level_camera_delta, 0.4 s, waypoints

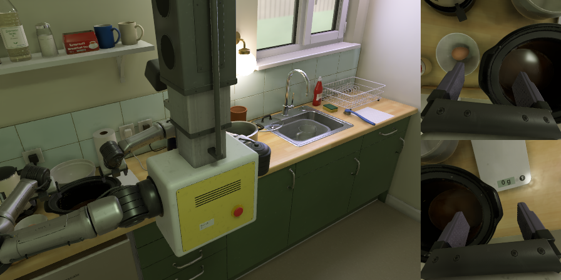R -450 753 1109, -24 87 44, 87 0 49, 83. L -686 758 975, -25 87 43, 87 0 49, 83. Base. Camera 1116, -2 48 88, 100 4 0

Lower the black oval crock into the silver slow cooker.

R490553513500497501500 L496549510500497500500
